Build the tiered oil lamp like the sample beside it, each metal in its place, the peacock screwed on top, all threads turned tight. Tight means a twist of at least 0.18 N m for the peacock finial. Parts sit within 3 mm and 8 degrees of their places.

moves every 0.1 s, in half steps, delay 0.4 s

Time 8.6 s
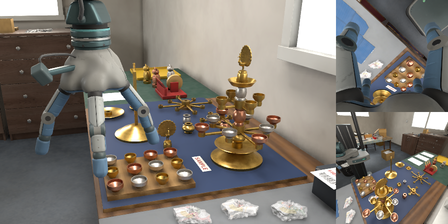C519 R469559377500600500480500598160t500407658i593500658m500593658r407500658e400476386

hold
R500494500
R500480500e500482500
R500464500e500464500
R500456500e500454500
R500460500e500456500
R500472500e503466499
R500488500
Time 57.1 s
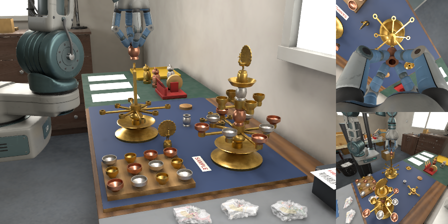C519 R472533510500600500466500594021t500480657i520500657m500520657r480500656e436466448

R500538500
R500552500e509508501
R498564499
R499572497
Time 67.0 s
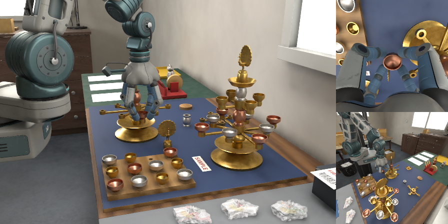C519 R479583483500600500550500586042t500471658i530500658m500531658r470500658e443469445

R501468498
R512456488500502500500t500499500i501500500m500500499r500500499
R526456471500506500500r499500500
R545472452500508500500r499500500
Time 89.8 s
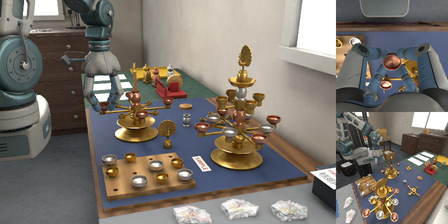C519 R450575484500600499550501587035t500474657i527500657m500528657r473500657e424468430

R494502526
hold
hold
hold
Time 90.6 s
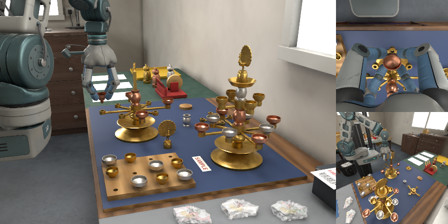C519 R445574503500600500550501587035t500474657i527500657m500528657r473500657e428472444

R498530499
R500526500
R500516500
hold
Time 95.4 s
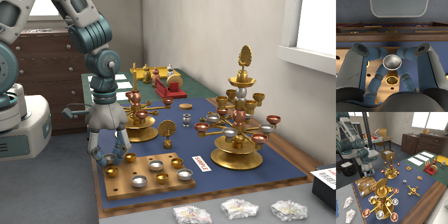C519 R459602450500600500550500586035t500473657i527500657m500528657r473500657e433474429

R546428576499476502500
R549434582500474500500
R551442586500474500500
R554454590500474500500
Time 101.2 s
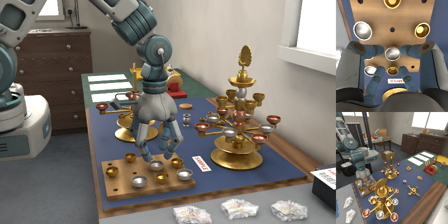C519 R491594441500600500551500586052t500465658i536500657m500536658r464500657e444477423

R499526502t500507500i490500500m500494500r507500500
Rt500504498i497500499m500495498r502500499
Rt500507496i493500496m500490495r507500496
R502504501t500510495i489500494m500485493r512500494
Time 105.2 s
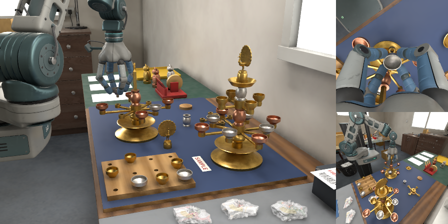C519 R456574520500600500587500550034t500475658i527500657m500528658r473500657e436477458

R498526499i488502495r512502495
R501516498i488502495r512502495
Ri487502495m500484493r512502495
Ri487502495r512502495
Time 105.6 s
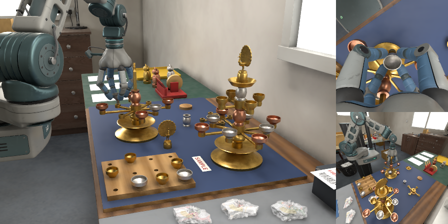C519 R456579520500600500587500550034t500475658i527500657m500528658r473500657e436479460

Ri487502495r512502495
Ri487502494r512502495
Rt500505498i494501498m500492497r506501498
Rt500499500i500500501m500500501r499500500
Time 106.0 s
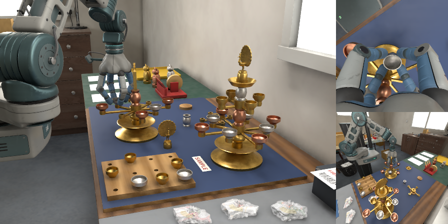C519 R455583520500600500586500550034t500475658i527500657m500528658r473500657e437480462

Rt500498500i502500500m500502500r498500500
Rt500496500i504500500m500504500r496500500
Rt500491500i508500499m500507499r492500500
Rr494500500
Rt500496500i503500500m500503499
hold
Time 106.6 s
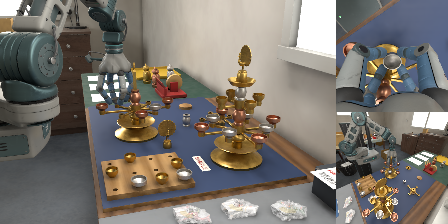C519 R455583520500600500587500550038t500473658i529500658m500530659r472500657e437480462

R499488502m500499500
R500466500
R495454488m500501500r499500500
R489456468500496500500m500501500
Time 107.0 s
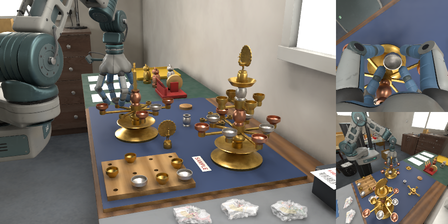C519 R456583520500600500587500550052t500465658i535500657m500535658r466500657e437480462

R481468442500492500500
R471482416500488500500
R466490396497488501500
R465490391497486501500
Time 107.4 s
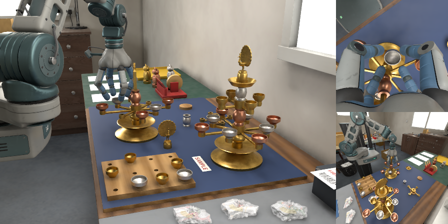C519 R455579520500600501587500550051t500465658i535500658m500535658r465500657e436478459

R471494392499486502500
R480498388499484502500
R493504387497484501500
R508510388498484499500
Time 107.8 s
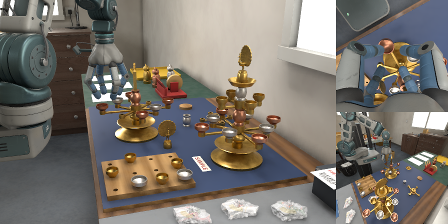C519 R450573503500600501583499556052t500465658i535500658m500536658r464500657e430471444

R525518391497484501500
R539524398499484502500
R553528406499486502500
R562532411498486499500
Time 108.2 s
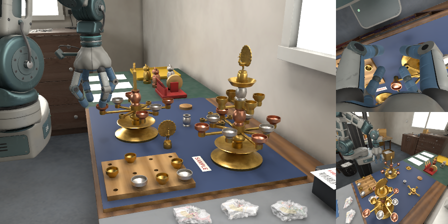C519 R445572480500600501576500565052t500465658i535500658m500536658r464500657e421467425

R565534413498486499500
R567534414498486499500
R569534415498486499500e538514499
R570534416499486497500e544518493
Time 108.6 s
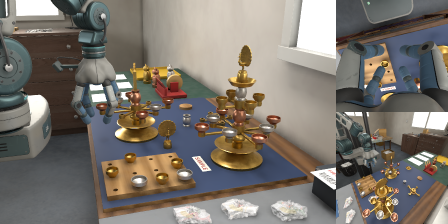C519 R453577458499600501568500574052t500465658i535500658m500536658r464500657e416466416

R568534420499486497500e548522489
R561532424499488497500
R549530441498490499500
R533530464498492499500
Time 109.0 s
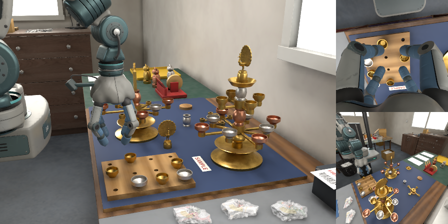C519 R465584442499600500561500579052t500465658i535500658m500536658r464500657e423468416

R516524484
hold
hold
hold
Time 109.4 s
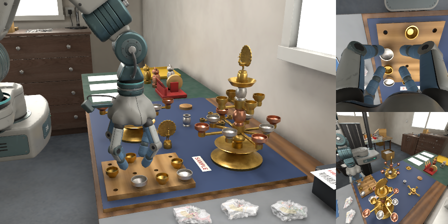C519 R479591424499600500552500585052t500465658i535500658m500536658r464500657e433472413

R500500500
R500504500
R500520500
R502538501t500507500i494500500m500494500r506500500
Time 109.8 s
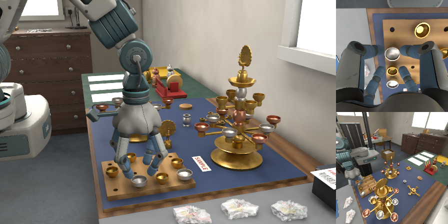C519 R481595421500600500551500586052t500465658i535500658m500536658r464500657e436474413

R502546501t500513500i487500500m500487500r512500500
R500542500t500513500i487500500r512500500
R500524500t500507500i494500500m500493500r510500500
R500510500t500504498i496500498m500495498r503500499
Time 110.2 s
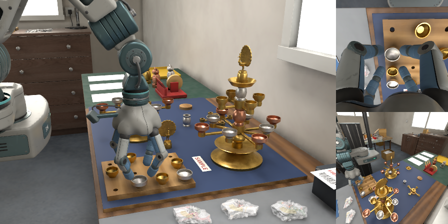C519 R481596421500600500551500586052t500465658i535500658m500536658r464500657e437474413

Rt500506496i491500495m500489495r507500496
Rt500509495i486500494m500485493r512500494
Rt500510496i486500494m500484493r513500494
R502488501
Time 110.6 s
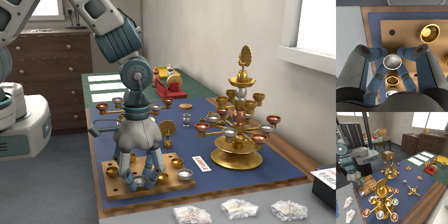C519 R481604422500600500551500586036t500474659i527500659m500529659r472500659e443478414

R502466501m500485494
R501436503
R502408508
R503396523500502500500
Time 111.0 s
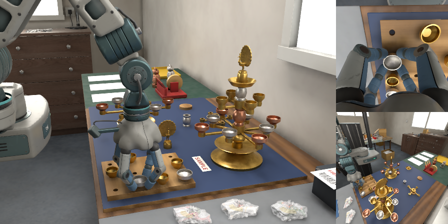C519 R481604422500600500551500586035t500475658i526500658m500529658r473500658e443478415

R506398541500504500500
R508410561500508500500
R510422578502510501500
R511432588502512501500
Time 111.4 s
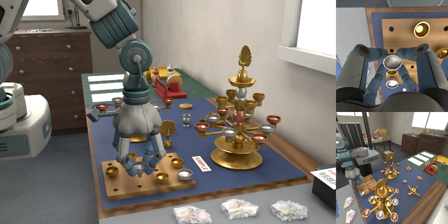C519 R482592422500600500551500586035t500475658i526500658m500529658r473500658e435472413

R512440593499512502500
R510444597499512502500
R509446598500512500500i487501495r512501495
R509448598502512501500t500508497i487501495r512501495
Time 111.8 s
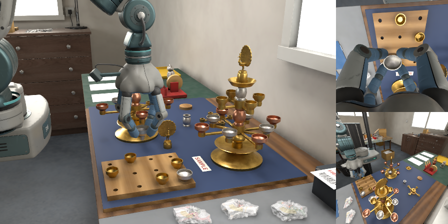C519 R483573434501600500555499583035t500475658i526500658m500529658r473500657e426468415

R507452599502512501500i487502495r512502495
R504456600500514500500i487502495r512502495e528512540
R501458600500514500500i487502495r512502495e527510544
R497460603502512501500i487502495r512502495e531506551
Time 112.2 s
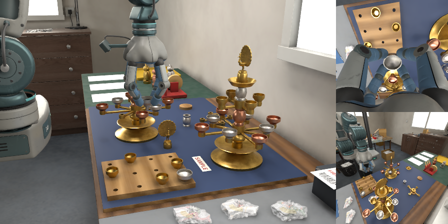C519 R485560454501600499562500578035t500475658i526500658m500529658r473500657e428467420

R500462607503512499500i487502495r512502495e530506555
R494466605500512500500i487502495r512502495
R490470603500512500500i487502495r513502495
R492478609500512500500i487502495r513502495
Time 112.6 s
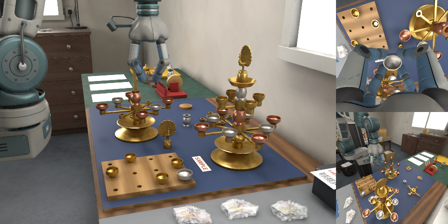C519 R486550475500600499570500571035t500475658i526500658m500529658r473500657e434468429

R491490611501514498500i487502495r512502495
R490510603501514498500i487502495r512502495
R490534592503514499500i487503495r512503495
R493562575502512501500i487503495r512503495
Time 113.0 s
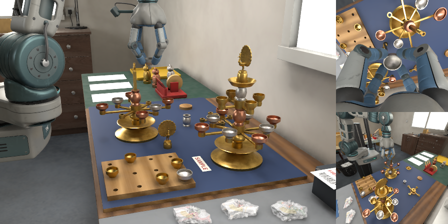C519 R485543497500600499576500565035t500475658i526500658m500529658r473500657e440470442

R495586553500510500500i487503494m500484493r512503495
R498598531501508498500i487503494r512503495
R499600513503506499500i487503494r512503495e513530522
R499588502503504499500i487503494r513503494
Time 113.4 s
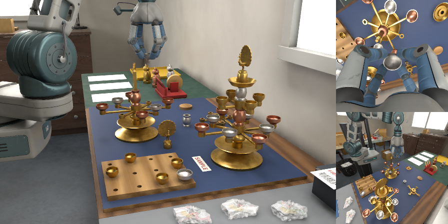C519 R483545519500600500582500557035t500475658i526500658m500529658r473500657e445473458

R499566497i487503494r513503494
R499540497501502498500i487503495r512503495
Ri487503495r512503495
R501504498t500507497i487503495r512503495
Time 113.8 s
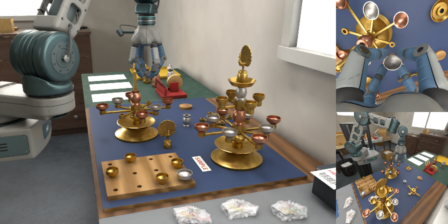C519 R482564528500600499586500551035t500475658i526500658m500529658r473500657e449479467

Ri487503494r512503495
R500500500i487503494r512503495
R500500500i487503494r512503495
R498510499i487503495r512503495
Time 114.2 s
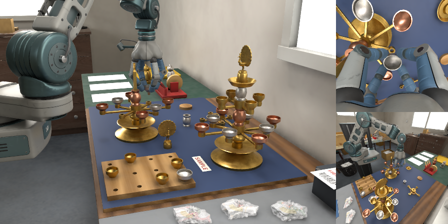C519 R482574527501600500587500549035t500475658i526500658m500529658r473500657e449482469

R497522498i487503495r512503495
R497530498i487503495r512503495
R498532499i487503495r512503495
R499528502i487503495r512503495
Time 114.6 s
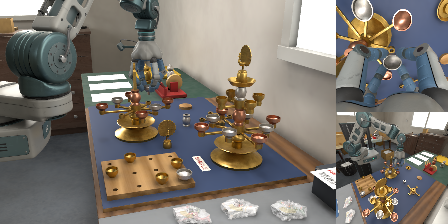C519 R482574528501600500587499550035t500475658i526500657m500529658r473500657e450482469

R500524500i487503495m500483493r512503495
R500514500i487504495r512504495
Ri487504495r512504495
Ri487504495r512504495
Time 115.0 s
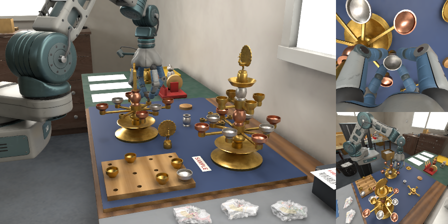C519 R482580527501600500587499550035t500475658i526500658m500529658r473500657e450483470

Ri487504495r512504495
Ri487504495r512504495
R500500500t500503499i493502498m500491497r506502498
Rt500500499i500500499m500499500r500500501
Rt500498500i502500500m500502500r498500500
Rt500496500i504500500m500504500r496500500
Rt500491500i508500500m500508499r492500499
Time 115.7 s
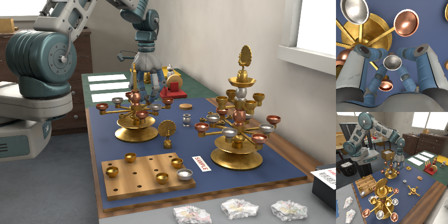C519 R482583527501600500587499550035t500475658i526500658m500529658r473500657e451484471

hold
Ri504500500m500502500r497500500
Rt500499500m500499500
R500486500m500498500
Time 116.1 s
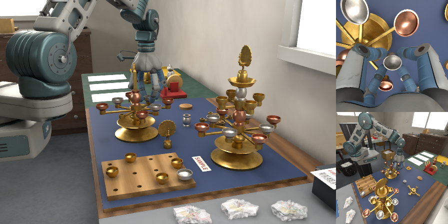C519 R482583527501600500587499550039t500473658i528500658m500531658r471500658e451484471

R500464500
R500434500
R500410500
R501394498
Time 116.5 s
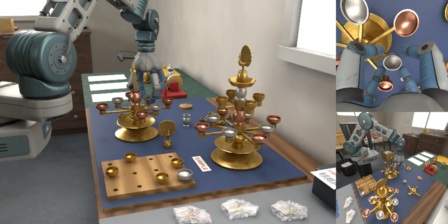C519 R482583527501600500587499550053t500465658i535500658m500537658r465500657e451484471

R501390494
R505394484499498502500
R510402467499494502500
R516420445499492502500t500499500i501500500r499500500
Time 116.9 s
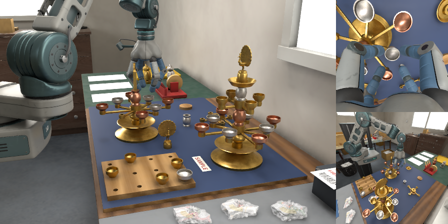C519 R482571527501600500587499550051t500465658i535500658m500536658r465500658e449480468

R522442420500490500500
R527470402500488500500
R529494396499486502500
R530512394497486501500
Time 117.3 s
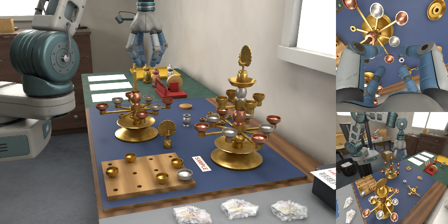C519 R483548524500600500586499551051t500465658i535500658m500535658r465500658e446474462

R530522397497486501500e487500439
R529526396500486500500
R529530396500486500500
R528536401500486500500
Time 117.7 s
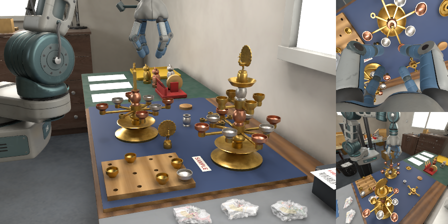C519 R488541505500600501581499559052t500465658i536500658m500535658r465500658e443470448

R529540403498486499500
R528542401500486500500
R527546402500486500500
R528550405500486500500
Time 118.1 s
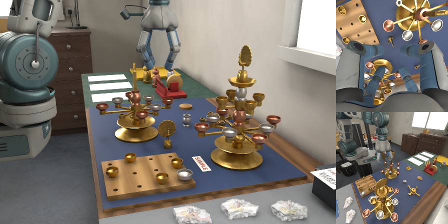C519 R494546483500600501574500567052t500465658i536500658m500535658r465500658e441470435

R527552407498486499500
R526556409498486499500
R524558412500486500500
R523566418500488500500
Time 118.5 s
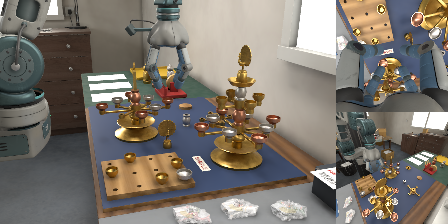C519 R500555462500600501567500574052t500465658i536500658m500535658r464500658e440470427

R521578429498488499500e529532478
R515588446498490499500e532534484
R508592463501490498500
R505582480
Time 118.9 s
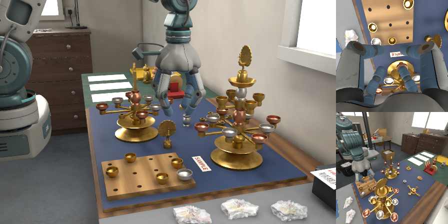C519 R506567443499600501558500581052t500465658i536500658m500535658r464500658e443473422

R502564492498496499500
R501538498
R500516500
hold
